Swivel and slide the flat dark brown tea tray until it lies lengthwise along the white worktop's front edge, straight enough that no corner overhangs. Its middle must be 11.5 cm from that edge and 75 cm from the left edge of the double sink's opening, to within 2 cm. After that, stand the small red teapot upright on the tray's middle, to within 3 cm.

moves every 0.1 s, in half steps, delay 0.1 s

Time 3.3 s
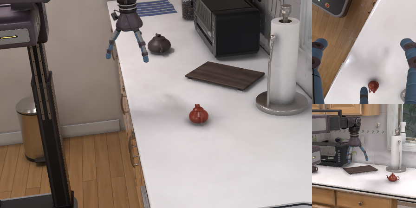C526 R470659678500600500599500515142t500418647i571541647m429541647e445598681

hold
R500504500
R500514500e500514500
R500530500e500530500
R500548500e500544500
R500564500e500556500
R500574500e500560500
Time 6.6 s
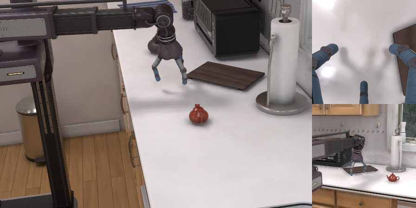C526 R515691705514596523599485503090t500441648i544525647m456525647e479631690

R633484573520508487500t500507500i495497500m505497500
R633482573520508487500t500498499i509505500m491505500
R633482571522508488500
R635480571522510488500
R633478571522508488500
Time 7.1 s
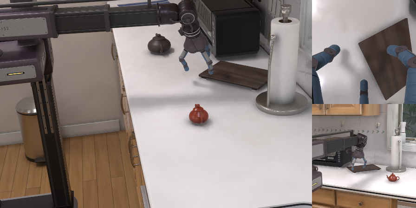C526 R538688718522591534597478495101t500441647i551529647m449529647e500631697

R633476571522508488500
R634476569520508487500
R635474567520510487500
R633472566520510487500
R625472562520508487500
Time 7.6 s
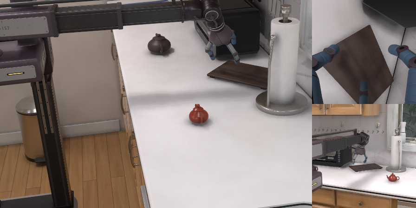C526 R565683732532584545595472486102t500440647i551530647m449530647e521631703

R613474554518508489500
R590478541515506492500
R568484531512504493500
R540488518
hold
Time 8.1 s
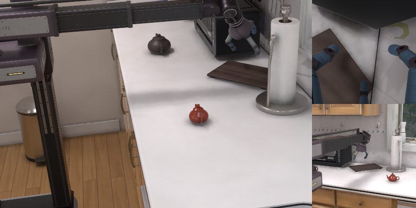C526 R583679740538577552592468479102t500440647i551530647m449530647e535632707

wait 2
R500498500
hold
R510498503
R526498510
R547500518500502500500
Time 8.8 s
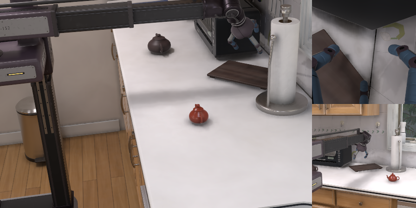C526 R585679741538576552592468479102t500440647i551530647m449530647e536632708

R562500525
R563500525500502500500
R554500520
R540498514
hold
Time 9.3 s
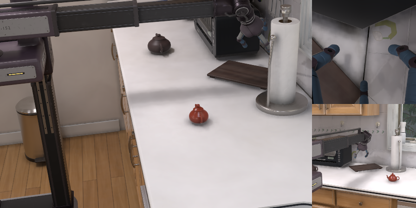C526 R595679745539576552592468478102t500440647i551530647m449530647e547632712

hold
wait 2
R500500500
R500510500e499510502
R500526500e499526502
R500546500e499544502
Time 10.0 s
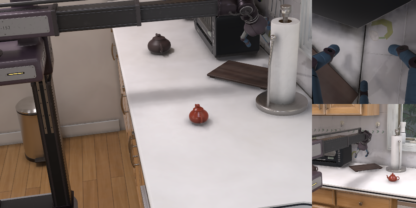C526 R597679746539576551592468478102t500440647i551530647m449530647e548633712

R500564500e501556504
R500572500e503560505
R498574499e503562505
R498566499e499562502
R498552499e497556497
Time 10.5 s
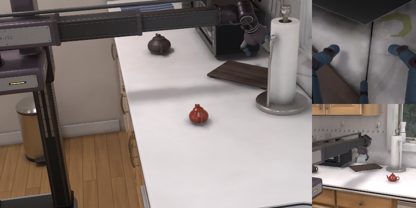C526 R597692746538577551592469479102t500440647i551530647m449530647e549644713

hold
hold
hold
hold
hold
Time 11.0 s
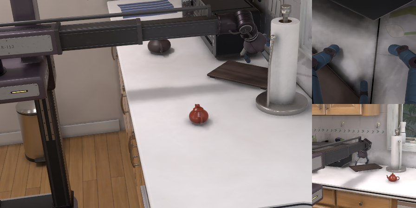C526 R597696746539576551592468478102t500440647i551530647m449530647e548649712

R493500489
R482500478
R466500461500506500500
R453500448500514500500
R434500433500522500500
R419500422500526500500
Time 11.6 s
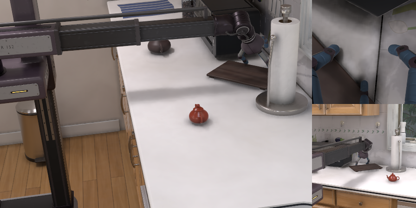C526 R591696739542576549591468473102t500440647i551530647m449530647e540649707

R409500414500530500500m498499500
R402500417500532500500t500499500
R396500421500532500500m497499499
R392500426500532500500
R390500428500532500500
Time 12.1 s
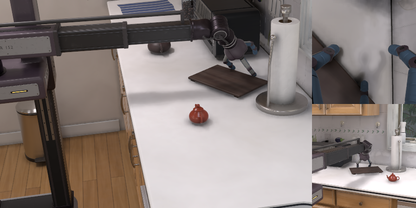C526 R572696722551576540583468455103t500440647i551530647m449530647e516649698

R386500433500532500500
R385500439500532500500
R381500444500532500500
R379500450500532500500
R378500455500532500500
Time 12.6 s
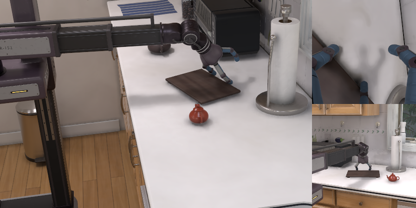C526 R550696710558576528572468438104t500440647i551530647m448530646e489649693

R376500461500532500500
R377500466500532500500
R385500472500530500500
R398500478500526500500
R417500486500522500500m499499501
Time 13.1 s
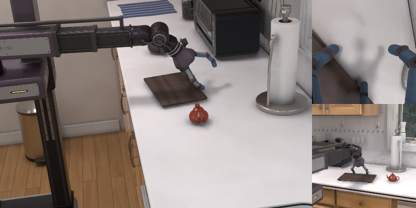C526 R527696703563576515558468425104t500440647i551530647m448530646e463649693

R438500492499516502500
R462500495
hold
R494500500500502500500
hold
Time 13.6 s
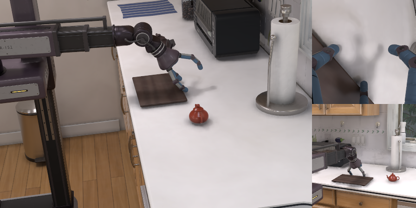C526 R519696701563577511552468421104t500440647i551530647m448530647e455649695

hold
hold
Rm500499499
R500494500m500499499
R500480500e499482498
R499460498m500501500e499464498
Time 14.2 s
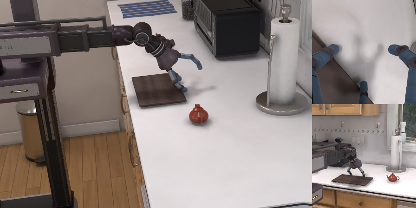C526 R519695702563577510552468421103t500440647i551530647m448529646e455648695

R499442498e496448499
R498426499e492440498
R500426500e494438500
R500428500e496438499
R500428500e498438499
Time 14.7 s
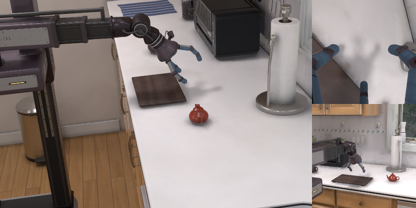C526 R518685701565576511552467421104t500440647i551530647m448530646e454637695

R500430500e498438499
R500430500e498438499
R500436500e502438501
R500448500e506442500
R500464500e506460502
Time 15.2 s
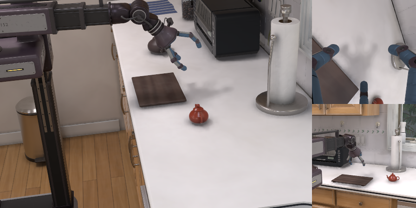C526 R518671701564576511552467421104t500440647i551530647m448530646e454624695

hold
R500494500
hold
hold
R504508478500500506500t500505500i497498500m504498500
R508518452498500514500m505497500
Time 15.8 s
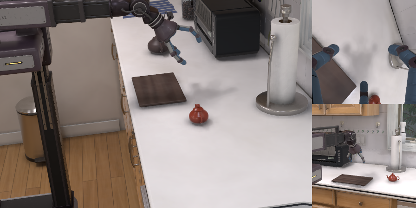C526 R518669701563577510552468421103t500441647i551529647m448530646e455622695

R514528419497502524500i497498500
R519536395495502530500t500502500i497498500m503498500
R519538380494502534500
R519538372494500536500i496498500m505497500
R516536369495500538500t500509500i487493499m514492499
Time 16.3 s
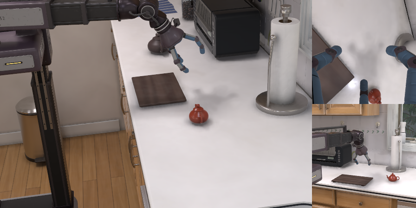C526 R521676682547588508557476421092t500445647i547527647m454527646e467622680

R514532369495500538500t500499500i499499500m502499500
R512528368495502538500t500499500i503502500m496503500
R512524368492502539500
R511520365492502539500
R510516367492502539500m498501500
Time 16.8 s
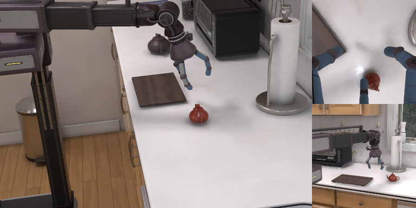C526 R523682656523597504561488422091t500446647i546527647m454527646e485622659

R510510376494502536500
R508506388495500532500
R506502410496500526500
R503502432496500520500
R502500459
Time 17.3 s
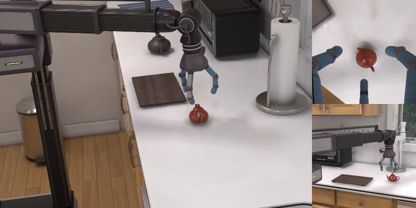C526 R524683635503600501562499422091t500446647i546527647m453527646e499622642

R500500479
hold
R501500498499500502500
R500500500
hold
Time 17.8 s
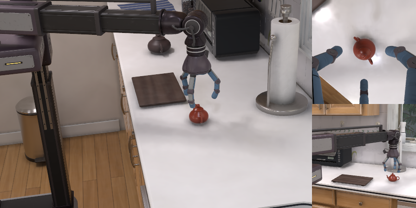C526 R524683632500600500562500422091t500446647i546527647m453527646e501622640

hold
R500504500
R500516500e498518499
R500536500e498534499
R500556500e498550499
R500570500e498560499
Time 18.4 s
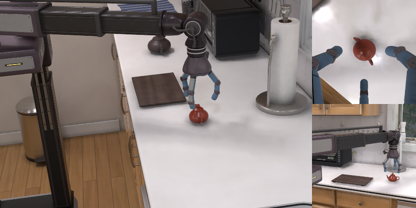C526 R524686632500600500562500422091t500446647i546527647m453527646e501626640

R500576500e498562499
R500574500e498562499
R500566500e500562500
R500548500e500550500
hold
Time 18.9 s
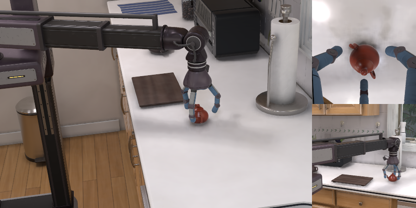C526 R524700632500600500562500422091t500446647i546527647m453527646e501638640

hold
hold
hold
Rt500503500i497498500m503498500
Rt500505500i496498500m504497500
Ri496498500m504497500
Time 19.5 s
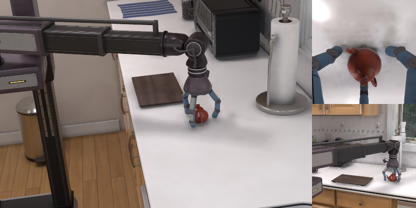C526 R524701632500600500562500422089t500447647i545526647m455526646e501639640

Rt500504500i496497500m504497500
Rt500505500i496497500m504498500
Rt500505500i496497500m505498500
Rt500505500i496498500m504498500
Rt500505500i495498500m504498500
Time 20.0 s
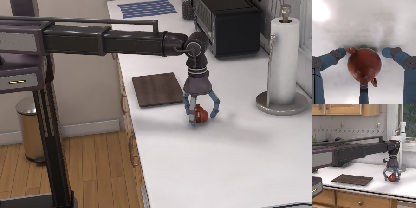C526 R524701632500600500562500422073t500456647i539522647m461522646e501639640

Rt500505500i495498500m504497500
Rt500505500i495497500m504498500
Rt500505500i495497500m504498500
Rt500506500i495497500m504498500
Rt500506500i495497500m504497500
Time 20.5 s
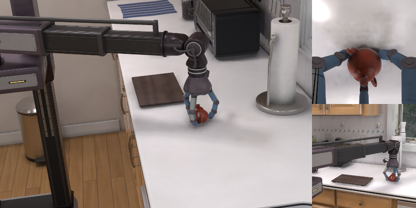C526 R524701632500600500562500422060t500463647i532519647m467519647e501639640

Rt500500499i500499500m504497500
Rt500504499i495496498m504498499
Rt500509497i490493496m509495497
Rt500514497i484491495m514492496
Rt500513496
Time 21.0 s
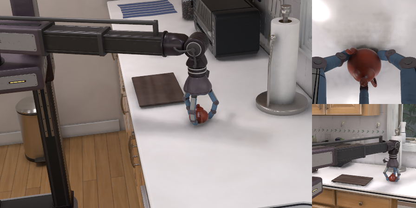C526 R524701632500600500562500422056t500465647i531518646m468519646e501639640

Rm514492496
hold
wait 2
R500488500e498488499
R500472500e498472499
R500452500e498456499
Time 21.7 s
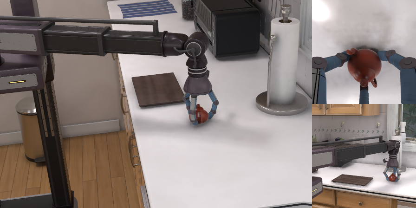C526 R524700632500600500562500422056t500465646i531518647m468519646e501638640

R498442499e498444499
R498444499e498446499
R500458500e498460499
R500478500e500480500
hold
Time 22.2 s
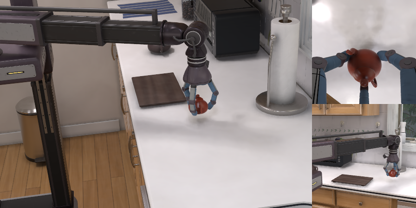C526 R524691632500600500562500422056t500465646i531518647m468519646e501629640

hold
R497500503
R491500516
R482500534
R468500559
R455498583
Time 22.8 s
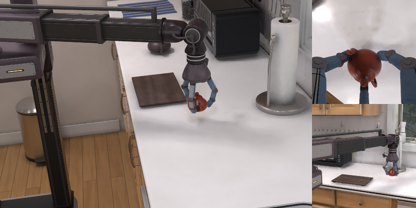C526 R522691636500600500562500422056t500465646i531519647m468519646e498629644

R444498604
R436500619t500511497m514490495
R433500626
R430500630
R430500630
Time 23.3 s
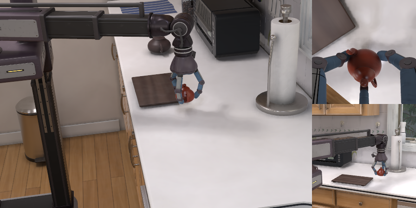C526 R512691656500600500562500422056t500465646i531518647m468519646e486629664

R430498630
R430500630
R431500628
R436500619
R441500608
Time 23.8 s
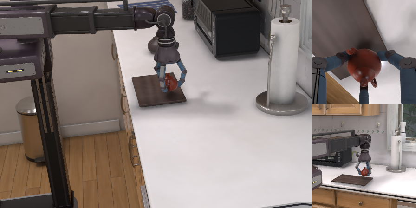C526 R497690684500600500562500422056t500465646i531518647m468518646e472629686

R454500586
R464500564
R478500539
hold
hold
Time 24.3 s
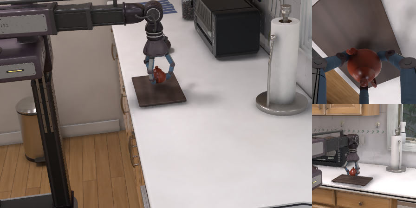C526 R490690696500600500562500422056t500465646i531518647m468518646e465629696

hold
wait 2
R500510500e500510500
R500524500e500526500
R500540500e500540500
R500542500e500544500
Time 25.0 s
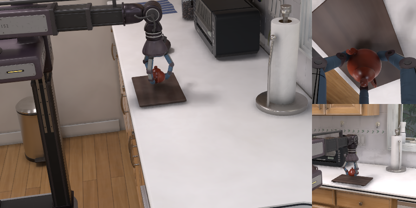C526 R490692697500600500562500422056t500465646i531518647m468518646e465632696

R500532500e500534500
hold
Ri487490495m514492495
hold
hold
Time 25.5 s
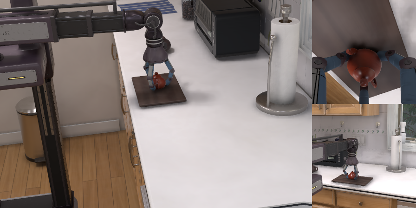C526 R490697697500600500562500422056t500465646i531518646m469519646e465636696

R500500500t500508498i491494497m509494497
Rt500502500i497499500m502499500
Rt500499500i500501500m499500500
Rt500499500i501501500m499501500
Rt500498500i502501500m498501500
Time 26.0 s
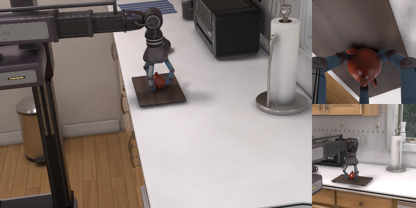C526 R490697697500600500562500422060t500463647i533519647m467520646e465636696

Rt500498500i502501500m498501500
Rt500493500i506503500m494503500
Rt500488500i510506500m490505500
Rt500488500i511506500m490505500
hold
hold
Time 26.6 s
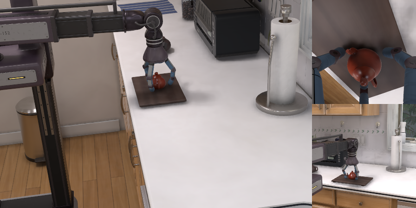C526 R490697697500600500562500422086t500449647i544526647m456525646e465636696

hold
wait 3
R500492500e498492499
R500478500e498478499
R500458500e498462499
R500440500e498448499
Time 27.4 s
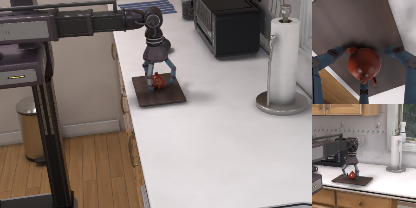C526 R490694697500600500562500422087t500448647i545526647m455526646e465633696

R498426499e498440499
R498424499e498438499
R500424500e498438499
R500426500e500438500
R500426500e500438500
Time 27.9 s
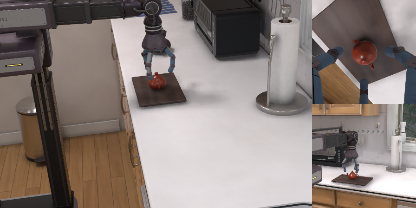C526 R490682697500600500562500422087t500448647i545526647m455526646e465621696

R500424500e498438499
R500426500e498438499
R500426500e498438499
R500428500e498438499
R500436500e498438499
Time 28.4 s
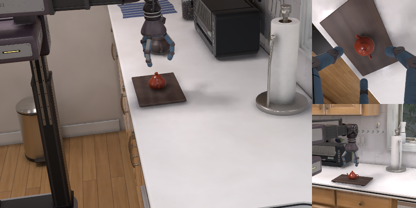C526 R490669697500600500562500422087t500448647i545526647m455526646e465608696

R500450500e498450499
R501468498
hold
hold
R500500500
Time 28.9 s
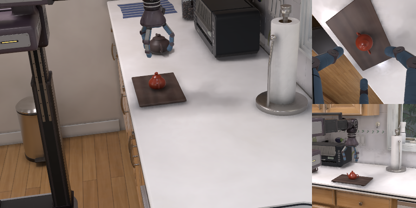C526 R490664697500600500562500422087t500448647i545526647m455526646e465602696

hold
hold
hold
hold
hold
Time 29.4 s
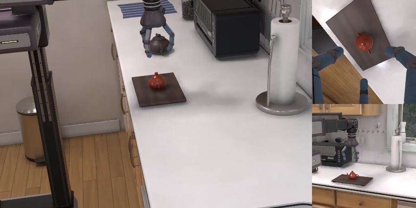C526 R490664697500600500562500422087t500448647i545526647m455526646e465602696

hold
hold
hold
hold
hold
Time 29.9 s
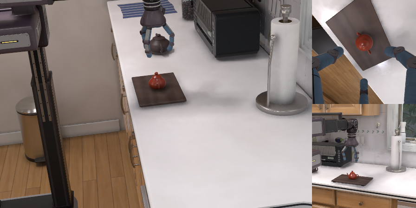C526 R490664697500600500562500422087t500448647i545526647m455526646e465602696

done
